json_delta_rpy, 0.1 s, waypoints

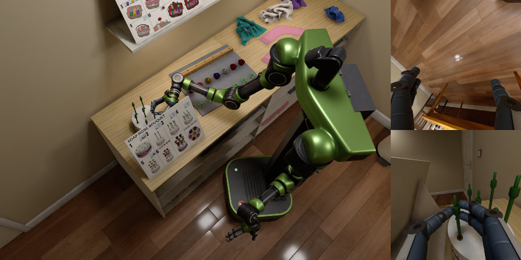R 698 -261 986, 81 56 -15, 57 -82 -2, 6, tips 0 -11 145, 12 13 146, -12 10 146. L 282 427 804, 33 34 -88, -94 6 -33, 126, tips 0 75 145, 12 -74 147, -12 -74 147. Base. Camera 546 596 2367, -4 -46 -88, -100 8 1

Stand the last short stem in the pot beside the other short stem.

{"right": {"position": {"x": 0.3, "y": 0.2, "z": -2.4}, "grip": 0.00, "thumb": {"thumb_x": 0.0, "thumb_y": 21.0, "thumb_z": -10.9}, "index": {"index_x": 0.0, "index_y": -18.8, "index_z": -8.8}, "middle": {"middle_x": 0.0, "middle_y": -17.8, "middle_z": -8.8}}, "left": {"position": {"x": 0.1, "y": 0.0, "z": 0.0}, "rotation": {"roll": 0.0, "pitch": -0.1, "yaw": 0.0}}, "base": {"forward": -0.1, "left": -0.3, "turn_left": 0.0}}
